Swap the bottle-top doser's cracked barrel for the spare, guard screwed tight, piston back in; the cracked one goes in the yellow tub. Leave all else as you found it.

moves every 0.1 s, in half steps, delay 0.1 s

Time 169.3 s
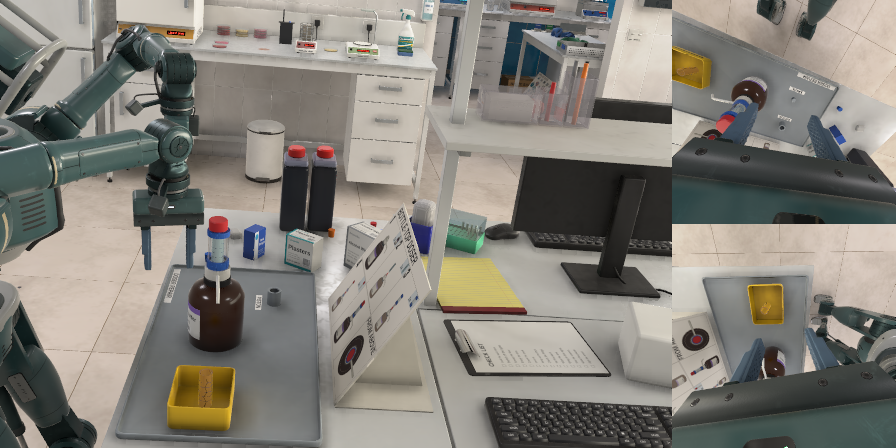C523 R442653538500600500403500474057e385603488 L428642622500600500481500598070e394593689

done
